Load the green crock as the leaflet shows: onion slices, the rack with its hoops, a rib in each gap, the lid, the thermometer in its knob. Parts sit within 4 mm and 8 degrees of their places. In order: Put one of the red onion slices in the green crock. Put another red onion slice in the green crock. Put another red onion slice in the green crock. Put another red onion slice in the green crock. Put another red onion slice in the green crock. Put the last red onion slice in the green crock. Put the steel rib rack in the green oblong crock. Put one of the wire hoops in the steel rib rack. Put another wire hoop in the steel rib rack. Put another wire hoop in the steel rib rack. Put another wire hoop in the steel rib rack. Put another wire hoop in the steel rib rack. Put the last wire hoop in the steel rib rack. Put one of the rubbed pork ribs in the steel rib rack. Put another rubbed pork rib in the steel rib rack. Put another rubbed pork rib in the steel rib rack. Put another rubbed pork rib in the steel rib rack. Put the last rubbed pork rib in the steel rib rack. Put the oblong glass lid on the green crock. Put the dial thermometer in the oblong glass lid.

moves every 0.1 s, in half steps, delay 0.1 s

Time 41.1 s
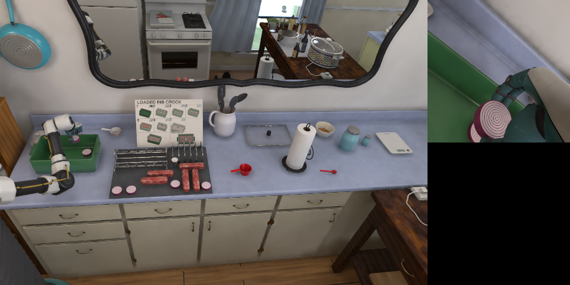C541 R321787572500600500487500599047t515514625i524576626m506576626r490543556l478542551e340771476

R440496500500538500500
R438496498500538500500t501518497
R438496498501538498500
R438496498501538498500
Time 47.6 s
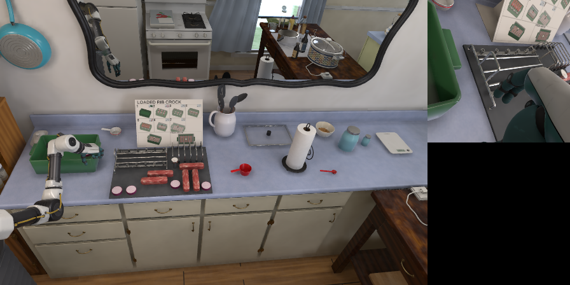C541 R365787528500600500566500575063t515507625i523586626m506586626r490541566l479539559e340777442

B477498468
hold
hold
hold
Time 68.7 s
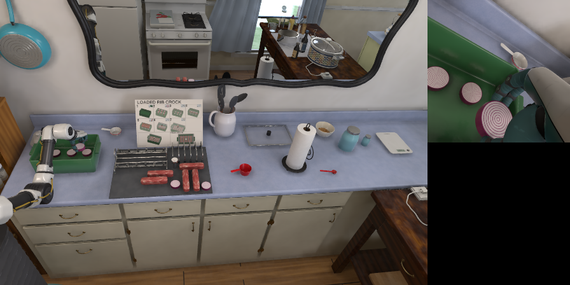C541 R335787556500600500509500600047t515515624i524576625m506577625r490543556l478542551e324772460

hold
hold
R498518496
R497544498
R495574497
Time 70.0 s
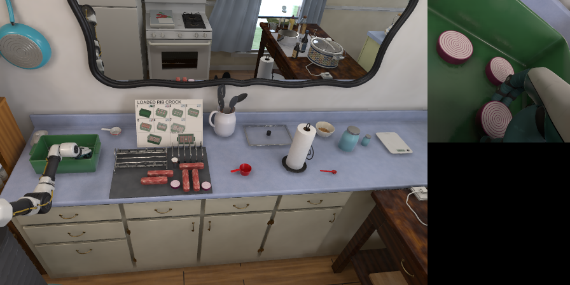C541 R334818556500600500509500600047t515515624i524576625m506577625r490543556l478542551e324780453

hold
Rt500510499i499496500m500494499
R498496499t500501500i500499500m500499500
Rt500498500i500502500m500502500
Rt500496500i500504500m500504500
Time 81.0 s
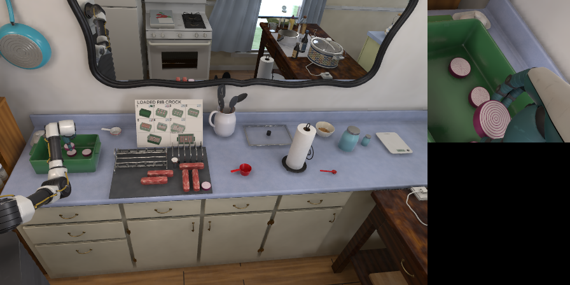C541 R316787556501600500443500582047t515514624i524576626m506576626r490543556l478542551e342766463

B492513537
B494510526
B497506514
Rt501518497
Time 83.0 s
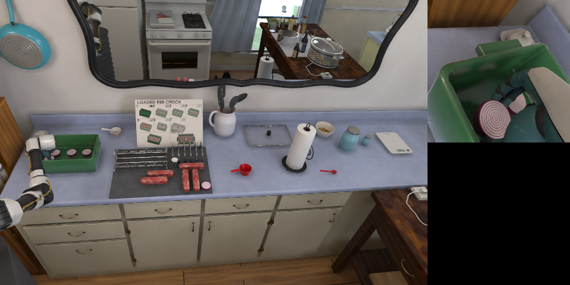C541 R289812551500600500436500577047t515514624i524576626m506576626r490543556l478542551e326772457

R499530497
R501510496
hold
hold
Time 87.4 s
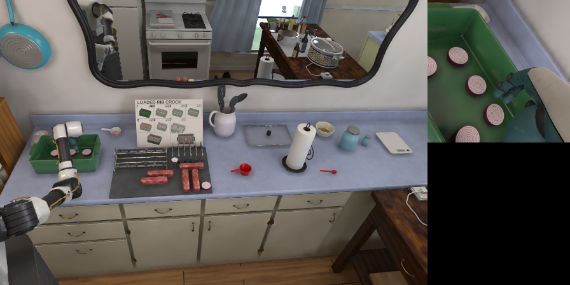C541 R333787555500600500444500583063t515508624i524586626m506586625r490540566l478539560e360766462

B483460475
B482459474
B482458473
B481456471
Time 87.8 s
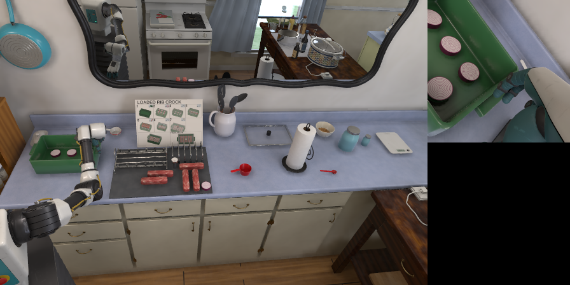C541 R364787555500600500450500587063t515508624i524586626m506586625r490540566l478539560e384766461

B480456471
B480456471
B480455471
B480454471
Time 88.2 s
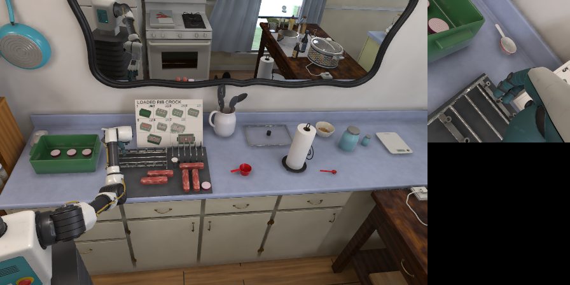C541 R399787553500600500457500590063t515508624i524586626m506586625r490540566l478539560e411766457

B481456472
B481456472
B481457472
B481458473
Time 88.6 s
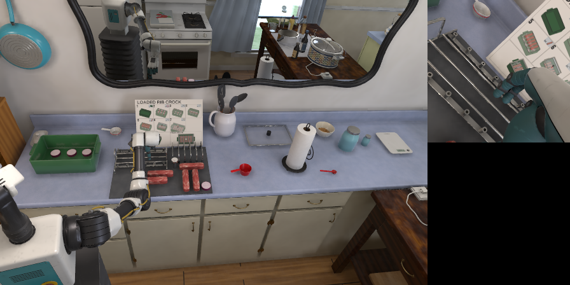C541 R435787548500600500465500594063t515508624i524586626m506586625r490540566l478539560e439766451

B482460474
B484462476
B485464477
B485466478
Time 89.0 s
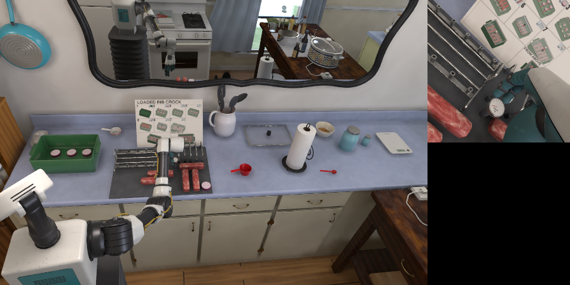C541 R467787540500600500472500596063t515508624i524586626m506586625r490540566l478539560e463766444

B486468479
B488471481
B489474484
B490477486
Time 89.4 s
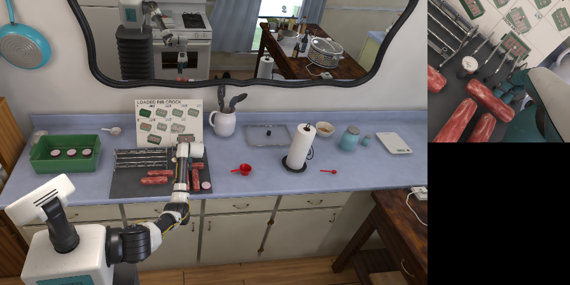C541 R492787533500600500478500598063t515508624i524586626m506586625r490540566l478539560e482766437

B492481488
B493484489
B494487491
B496491494
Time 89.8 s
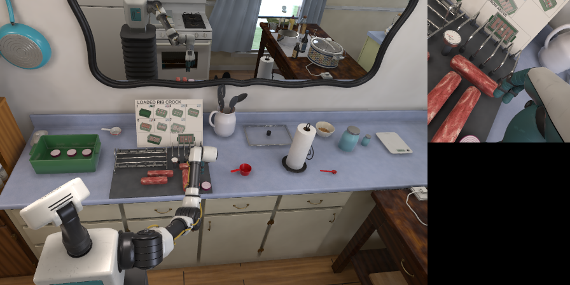C541 R507787527500600500482500598063t515508624i524586626m506586625r490540566l478539560e494766432

B498494496
hold
hold
hold
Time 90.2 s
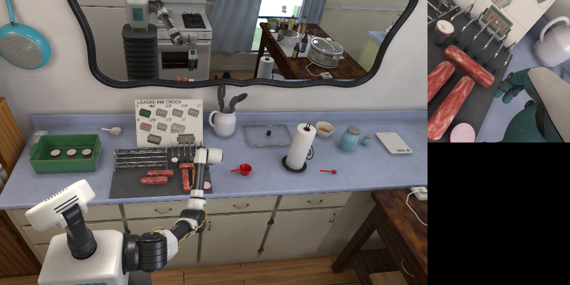C541 R512787525500600500483500599063t515508624i524586626m506586625r490540566l478539560e497766430

hold
hold
R502498494t500498500i499502500m500502500
R508508488t500495500i499505500m500505500
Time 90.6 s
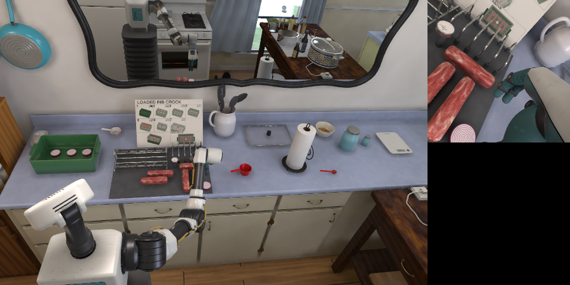C541 R512787525500600500483500599063t515508624i524586626m506586625r490540566l478539560e498766430

R513522482m500505500
R510548485
R503570492
R498586496
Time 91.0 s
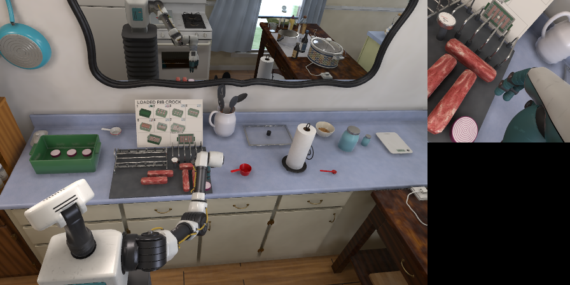C541 R514794523500600500483500599073t515503624i523591626m506591625r490540566l478539560e499770426

R498582499
R499566497
R497546498
R498522496
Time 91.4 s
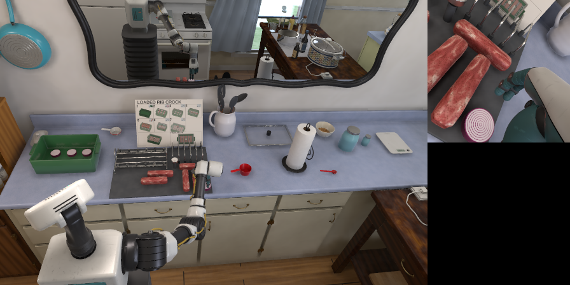C541 R514808523500600500483500599073t515503624i523591626m506591625r490540566l478539560e498773424

R498508496
hold
hold
hold
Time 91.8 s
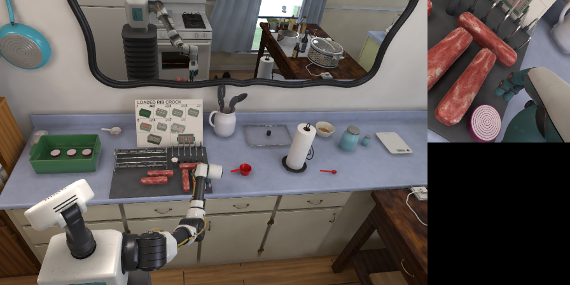C541 R514812523500600500483500599073t515503624i523591626m506591625r490540566l478539560e497774423

R498510499502498501500t500512500i500490500m500488500
R498524499
R497534498t500511500i500491500m500488500
R497530498t500503500i500495500m500495500
R497520498t500502500i500495500m500496500
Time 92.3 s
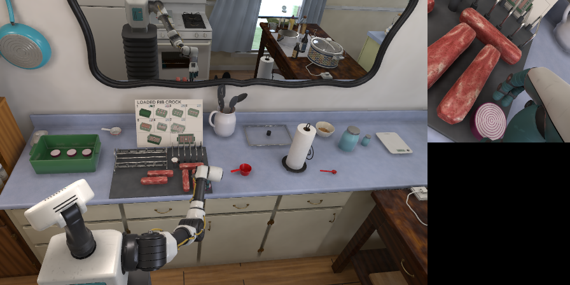C541 R514817523500600500482499598050t515514625i523580626m506578625r490540566l478539560e496774423

R498508496t500505499i500497499
Rt501520497i500491499m500490498r500500498l501501498
Rt503534492i499485497m500484495r500500497
Rt503537490i499483496m500482494r500500497l501500497
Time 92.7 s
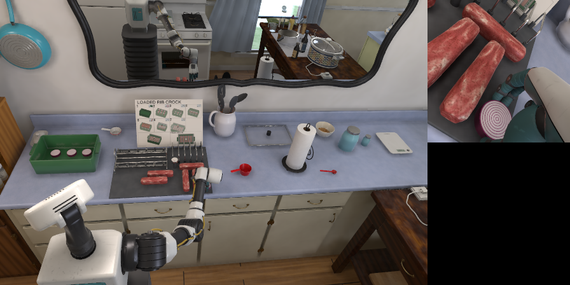C541 R514819523500600501482499598048t515515624i524577626m506578625r490540565l479539559e496774423

Ri498482496m499481494r500500497l501500497
Rt502532491i498484497m499482495r500500497
R498496499t502529493i498486497m499484496r500500497l500500498
R499480497t502524495i499488498m500487497r500500497l500500498
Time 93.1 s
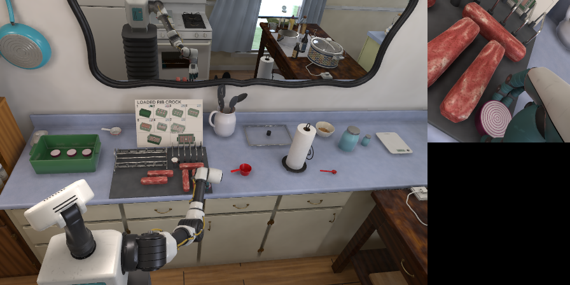C541 R514819523500600501482499598045t515516624i523576625m506577625r490540561l479539556e496774423

R499458497t501520496i499490498m500488497l500500498
R499426497t501517497i500492499m500490498r500501497l500501498
R497402498t500515498i500493499m500491498l500501498
R491388496500498500500t500514498i500494499m500492498
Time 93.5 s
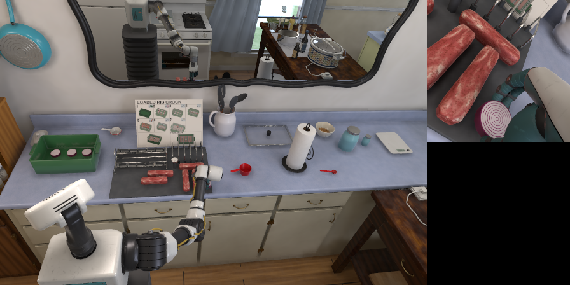C541 R514812523500600500482500598046t515515624i524577625m506577625r490540558l479540553e498774423

R477388494500496500500t500516497i499493499m500491498r499501499l500501499
R452406491500490500500t501520497i499492499m500490498
R426426488500482500500t501522496i499490499m500488497r500502499l500501499
R404456485498478499500t502524496i499489499m500487497
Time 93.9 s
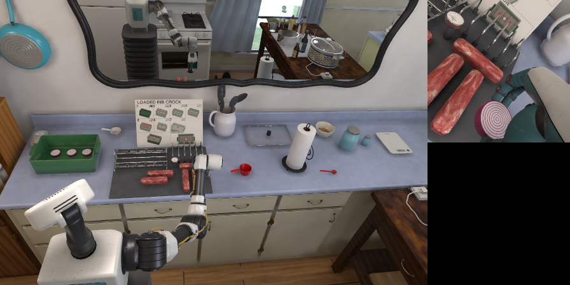C541 R510792522500600501480499598047t515515624i524577625m506577625r490541556l478541551e499770426

R395478483498476499500i499489498
R408492485499480502500t501523496i499490498m500488497
R432496489499484502500t501521496i499491498
R464496492t501520496m500489497
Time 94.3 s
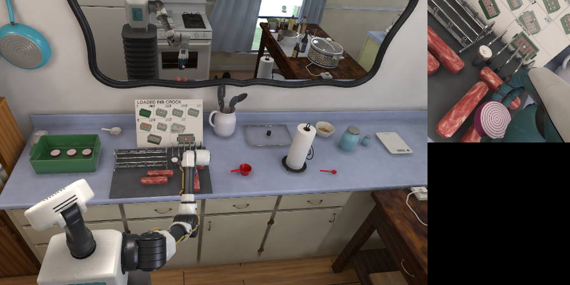C541 R490786520500600501464499593046t515515624i524576625m506577625r490543556l478542551e489774428

Rt501519497i499492499
R497496498m500490498
hold
hold
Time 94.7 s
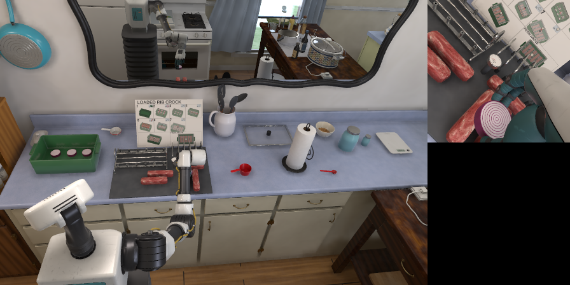C541 R487787519500600500462500593047t515515624i524576625m507577625r490543556l478542551e488774428

hold
hold
B503504503
B508511507
B514520513
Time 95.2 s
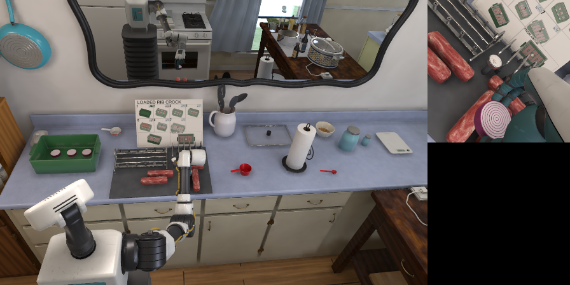C541 R486786520499600500462500592047t515515624i524576625m507577626r490543556l478542551e487774428

B520529518
B525537523
B529543527
B533548532
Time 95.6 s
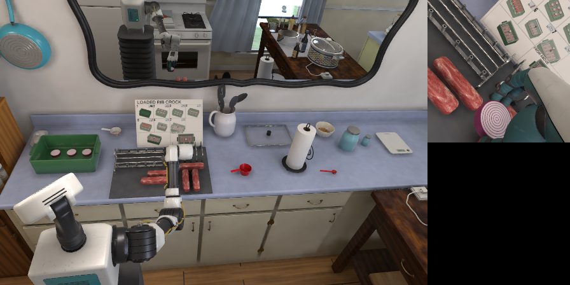C541 R466786529499600500457500590047t515515624i524576625m507577626r490543556l478542551e471774438

B536553534
Rt502519497 B538556536
B538557537
B539559538
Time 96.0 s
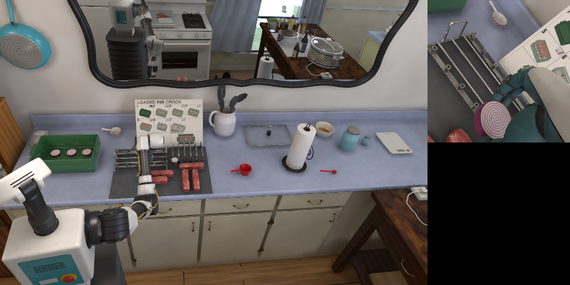C541 R426787545500600500449500586047t515515624i524576625m507577626r490543556l478542551e440774454

Rm499490497 B539558536
B538556536
B535552533
B532548531
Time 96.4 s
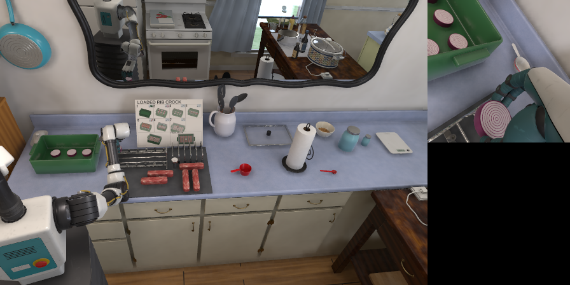C541 R380787557500600500440500580047t516515624i524576625m506577625r490543556l478542551e404774469

B528542527
Rt501520497m500489497 B523534522
B519526517
R505496496502500501500 B513518512
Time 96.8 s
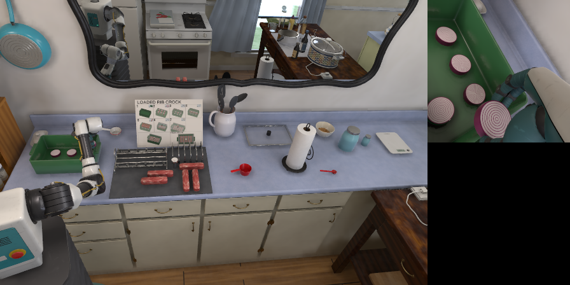C541 R345787563500600500433500575047t516515624i524576625m506577625r490543556l478542551e377774477

B507510507
hold
hold
hold
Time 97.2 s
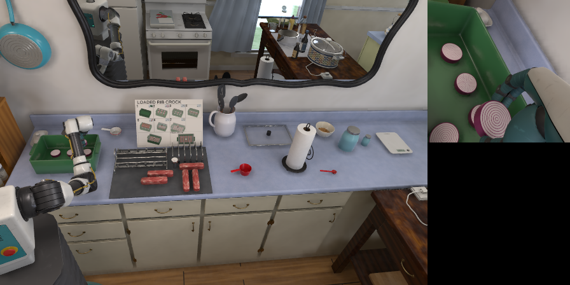C541 R335787564500600500432500573047t516515624i524576625m506577625r490543556l478542551e369774479

Rt500520497
hold
hold
hold
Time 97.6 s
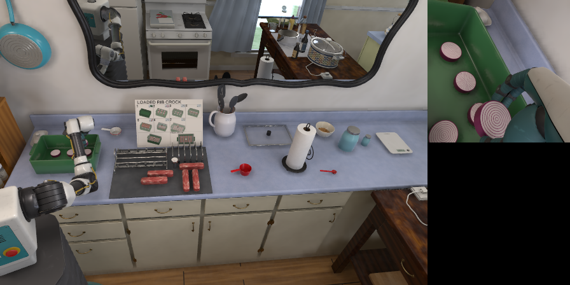C541 R336787564499600500432499573047t516515625i524576625m506577625r490543556l478542551e369774479

hold
hold
R484496489500496500500
R460496480500490500500
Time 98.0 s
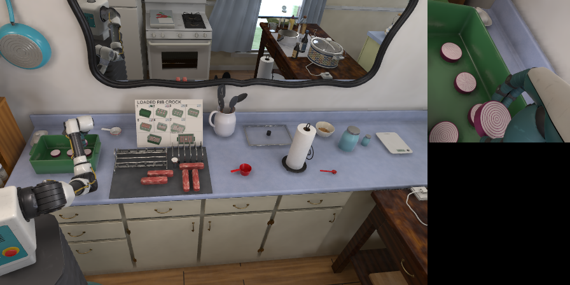C541 R336787564499600500432499573047t516515625i524576625m506577625r490543556l478542551e369774479

R437496468500486500500
R424496462501482498500
R422496458501480498500
R422496458500480500500
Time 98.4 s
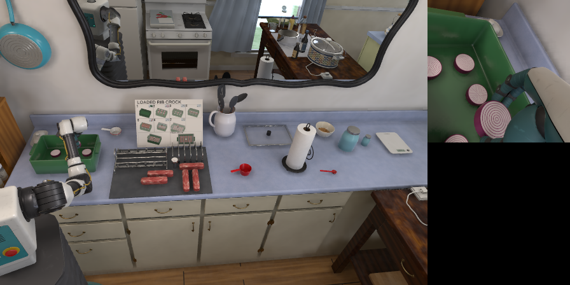C541 R326787560500600500426499567047t516515625i524576625m506577625r490543556l478542551e361776477

R438496467500484500500
R454496475500488500500
R476496486t499519497m501490497
hold
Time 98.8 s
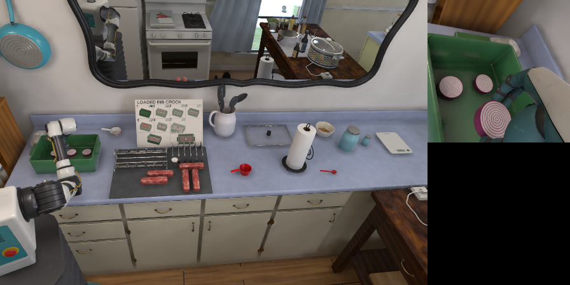C541 R313787553500600501419500558047t516515625i524576625m506577625r490543556l478542551e352776474

hold
hold
R499518497t502520497i498492499m499489497
R499544497
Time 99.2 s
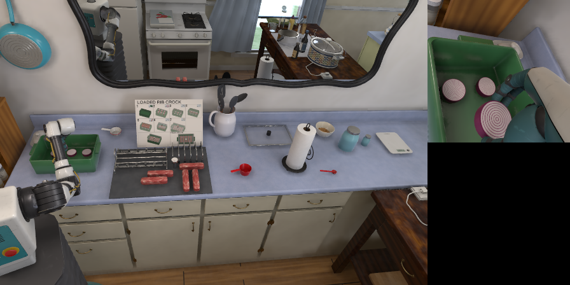C541 R312787553500600500418500557047t514515624i524576625m507577625r490543556l478542551e351776474

R498576496
R498590496
R498600496t502520496
R498596496500500500500i499491499
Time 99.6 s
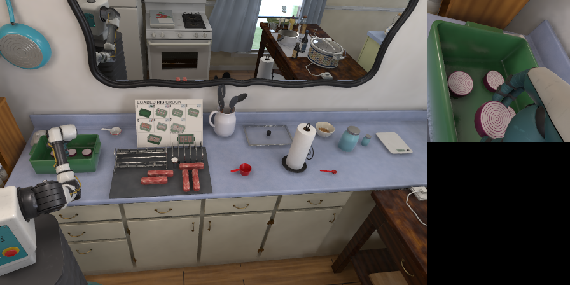C541 R312800553500600500418500557047t515515624i523577625m506577625r490543556l478542551e352780470

R498580496t501521496m500488497
R499556497
R499528497
hold
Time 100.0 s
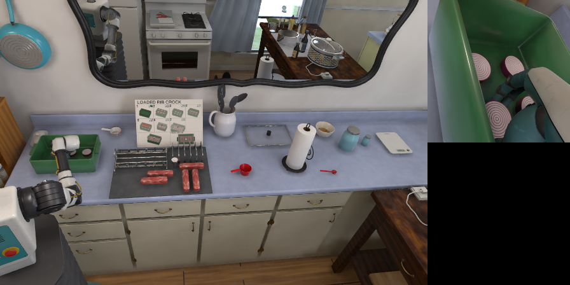C541 R311817553500600500418500557047t515515624i523577626m506577625r490543556l478542551e353784466

hold
R499496497t501519497m500489497
hold
Rt500510499i500496500m500494499
Rt500501500i500501500m500499500
Rt500498500i500502500m500502500
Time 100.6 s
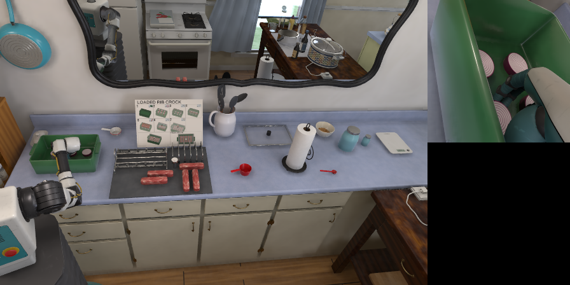C541 R311818552500600500418500557047t515515624i523577626m506577625r490543556l478542551e353784466

Rt500497500i500504500m500504500
Rt500493500i500509500m500508500r500499502l500499501
Ri500507500r500497503l501498505
Rt500497500r500498506l500499504
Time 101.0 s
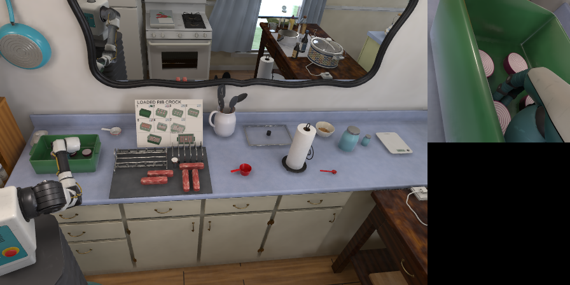C541 R312818552500600500418500557057t515510625i523582626m506582626r490542556l478541551e353784466

Rm500501500r500499504l501498504
Rt500501500l500499504
Rr500500502l501499504
R499488497
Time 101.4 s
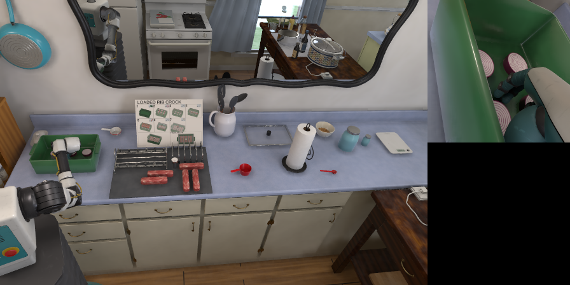C541 R312818553500600500418500557064t515507625i523586626m506586626r491540562l479539557e353784466

R499470497r500500502
R499444497r500500502
R499418497
R499400497r499500502
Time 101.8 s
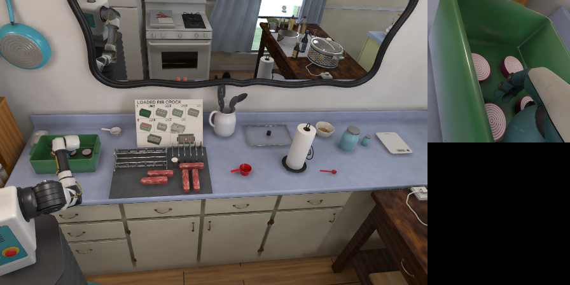C541 R312813552500600500418500557063t515508625i523586626m506586626r491540564l479539559e353783466

R498388496
R498396496r500500501
R498416499
R499446497
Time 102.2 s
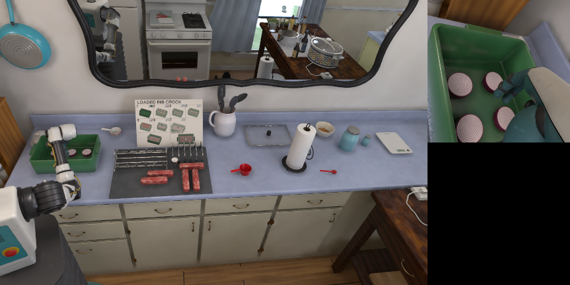C541 R311793552500600500418500558063t515508625i523586626m506586626r490540566l479539559e351779471

R499472497
hold
hold
hold
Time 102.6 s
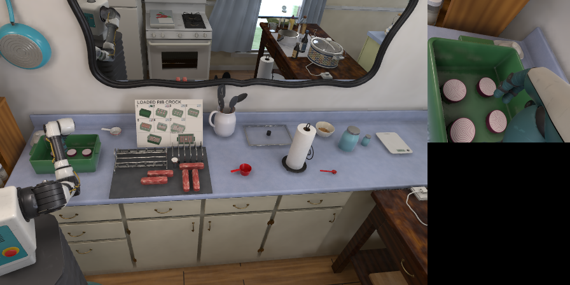C541 R312787552500600500418500557063t515508625i523586626m506586626r490540566l479539559e350776474

R526496501500508500500t500511500i500490500m500488500
R559496507500516500500
R594496512500524500500t500511500i500490500m500487500
R612496514500528500500t500510500i500487500m500487500
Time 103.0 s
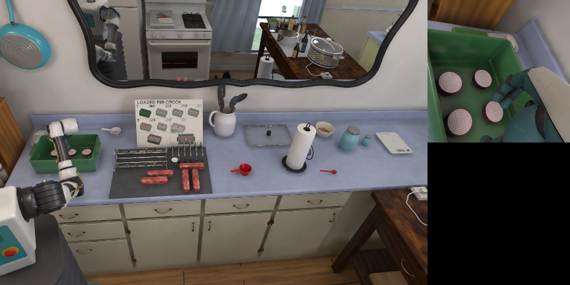C541 R321787554500600500424500565042t515518625i523576626m506574626r490540566l479539559e359778474

R619496514500532500500t500510500i500486500m500487500
R617496513500532500500t500510499i500492499m500494499
R617496513500532500500t500501499i500497499m500498499
R622496514501532498500t500508498i500493498m500494498r500500499l500501499
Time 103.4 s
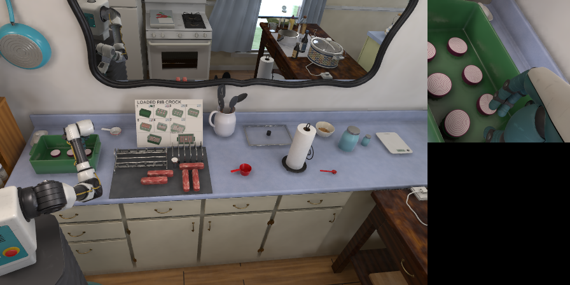C541 R345787557500600500440500580020t515529624i523564625m506563625r490540566l479539559e380778473

R622496514501532498500t500502500i500497500m500498500r499500500l500501500
R621496515500532500500l500500501
R619496514500532500500t500501500i500501500m500499500l500500501
R619496514500532500500t501514496i499493498m499494497r500501498l500500498
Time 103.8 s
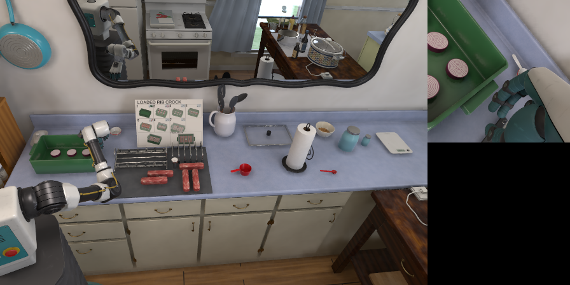C541 R367787560500600500456500590015t515531624i523561625m506561625r490540566l479539560e397775471

R619496514500534500500t500503500i500499500m500499500r501500500l501500500
R621496515500534500500t501508498i500496499m500497499r500500498l500500498
R621496515501532498500t499493502i501505501m500505502r500500501l500500501
R621500515501532498500
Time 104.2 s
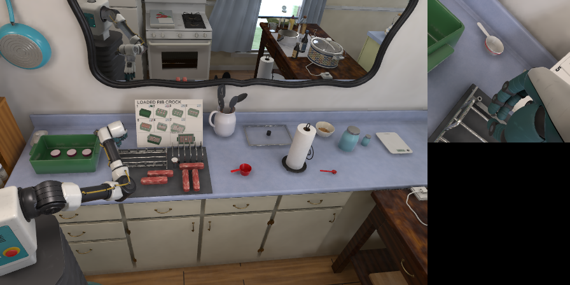C541 R391787564500600500477500597003t516539622i523557624m506557624r490540565l479539558e416765467

R615516514501530498500i500504501
R603538513500528500500
R576570509500522500500
R547592506501514498500
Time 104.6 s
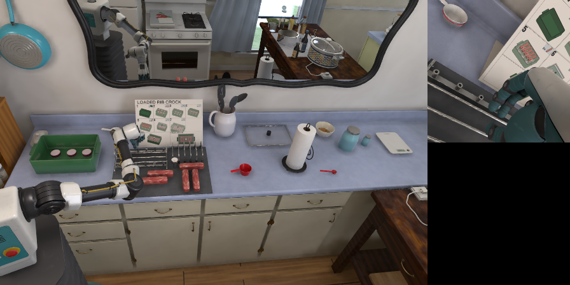C541 R412792567500600500497500600014t515532624i523561625m506561625r490540566l478539559e426757464

R517594500
R503572499
R497540498
hold
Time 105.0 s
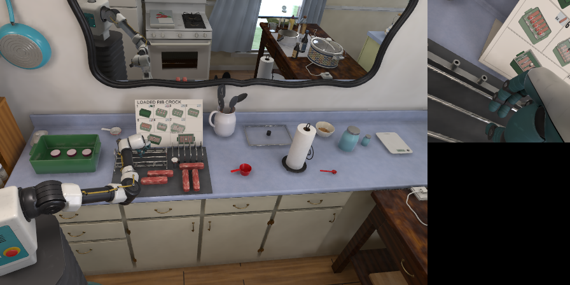C541 R417809568500600500501500600014t515532624i523561625m506562625r490540566l478539559e422764462

hold
hold
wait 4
R496510499t500504500i500496500m500495500
R497524501499500502500
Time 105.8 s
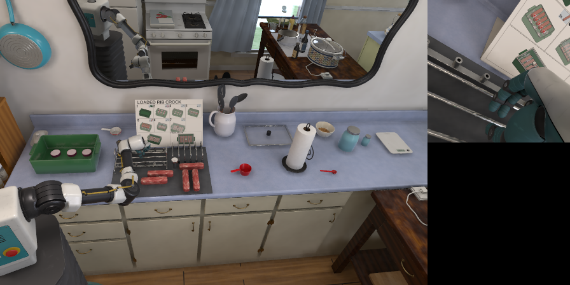C541 R417809568501600500501500600014t515532624i523561625m506561625r490540566l478539559e421765462

R497532501i500496500m500495500
R498526499t500503500i500495500m500495500
R498518496t500503500m501500500
Rt500503500i500495500
